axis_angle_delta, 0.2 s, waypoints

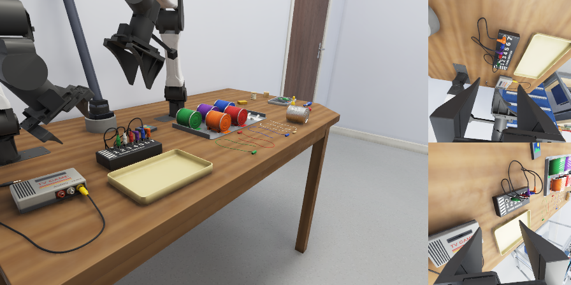R 278 -210 120, 2 57 -82, 1 82 57, 75. L 271 -18 196, -2 -42 -91, 100 -3 0, 75. Camera 878 -446 314, -59 72 -36, 77 64 3

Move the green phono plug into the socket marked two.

right position: -0.2 -0.3 0.8; rotation: 0.33 -0.10 0.94 0.1
left position: -0.1 0.6 0.6
